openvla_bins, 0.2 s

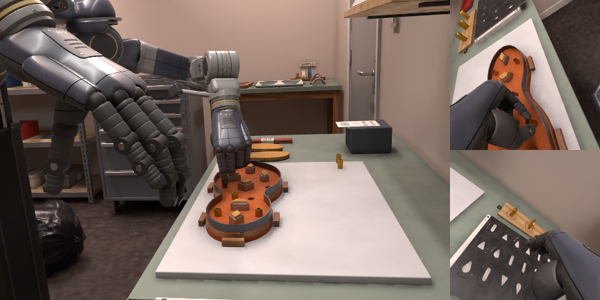R -99 29 384, 5 97 25, 98 0 -20, 96, tips 15 -12 123, 21 106 124, 4 106 125, -13 107 122, -28 104 102. L -1 57 907, 4 91 41, -13 -40 91, 1, tips 15 -36 124, 16 -58 125, 7 -45 63, -10 -42 56, -22 -42 51. Base. Camera 331, -6 -97 -24

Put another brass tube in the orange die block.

128 128 128 128 128 128 255 128 128 128 128 128 128 128 128 128 128 128 128 128 128 128 127 129 128 119 129 127 0 128 128 128 128 128 128 128 128 128 128 128 128 128 128 128 128 128 128
